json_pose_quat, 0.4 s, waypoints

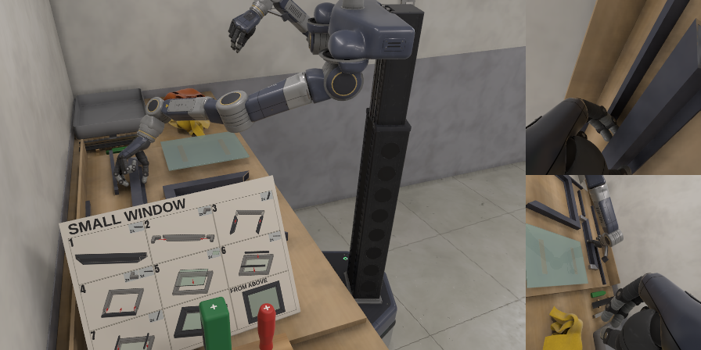R 396 -302 333, 42 -8 -90, 47 87 14, 4, tips 15 37 124, 24 56 125, 6 57 125, -10 40 66, -21 39 60. L 701 183 43, -15 45 -88, -95 -32 0, 39, tips 15 -20 124, 24 -74 125, 7 -74 125, -10 -40 66, -21 -39 59. Base. Camera 276 1322 749, 2 -86 -51, -100 -1 -1
{"right": {"position": [0.396, -0.302, 0.333], "rotation": [0.219, 0.251, 0.943, 0.015], "gripper": 0.004, "thumb": [0.015, 0.037, 0.124], "index": [0.024, 0.056, 0.125], "middle": [0.006, 0.057, 0.125], "ring": [-0.010, 0.040, 0.066], "little": [-0.021, 0.039, 0.060]}, "left": {"position": [0.701, 0.183, 0.043], "rotation": [0.140, -0.788, 0.565, 0.199], "gripper": 0.039, "thumb": [0.015, -0.020, 0.124], "index": [0.024, -0.074, 0.125], "middle": [0.007, -0.074, 0.125], "ring": [-0.010, -0.040, 0.066], "little": [-0.021, -0.039, 0.059]}, "base": [0.000, 0.000, 0.000]}

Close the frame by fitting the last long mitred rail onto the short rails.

{"right": {"position": [0.395, -0.302, 0.333], "gripper": 0.005, "thumb": [0.015, 0.036, 0.124]}, "left": {"position": [0.702, 0.182, 0.039], "rotation": [0.141, -0.788, 0.566, 0.197], "gripper": 0.040, "index": [0.024, -0.075, 0.125], "middle": [0.006, -0.074, 0.125]}}
